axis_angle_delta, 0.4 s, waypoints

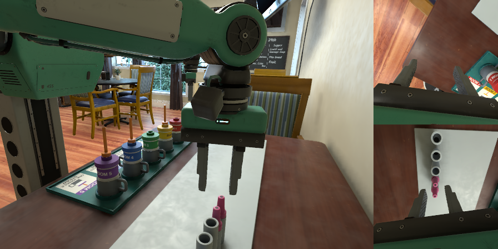R 731 -253 147, -1 1 -100, -98 -21 0, 36. L 418 432 160, 0 0 -100, 38 -93 0, 72. Base. Camera 791 -539 326, -36 89 -28, 93 38 2

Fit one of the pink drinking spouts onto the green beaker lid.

right position: 0.1 0.2 -6.3; rotation: 0.10 -0.09 -0.99 1.7
left position: 0.0 0.0 0.0
base: 0.0 0.0 0.0
